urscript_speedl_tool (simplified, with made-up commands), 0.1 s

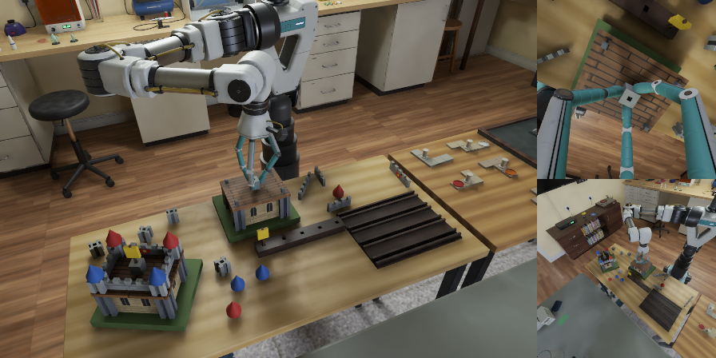R -56 600 768, -5 100 -1, -94 -6 -33, 19, tips 0 -12 198, 16 9 199, -15 10 199. Base. Camera 720, -2 61 79, 100 4 0

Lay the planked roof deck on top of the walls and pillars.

speedl(in_tool([0.000, 0.000, 0.000, 0.00, 0.00, 0.00]), a=5)
rq_move(221)
set_thumb([0.000, -0.016, -0.001])
set_index([0.009, 0.009, 0.001])
set_middle([-0.009, 0.009, 0.001])
set_base([0.000, 0.000, 0.00])
